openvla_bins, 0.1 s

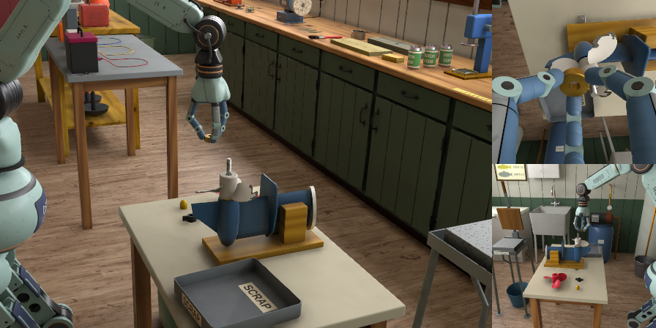R -88 -73 1515, -1 93 37, 98 8 -16, 25, tips 0 -20 146, 19 10 146, -17 10 147. Base. Camera 796, 3 -93 -36

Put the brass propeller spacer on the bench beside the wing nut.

115 132 140 128 128 128 19 128 128 128 128 128 128 128 128 128 128 128 128
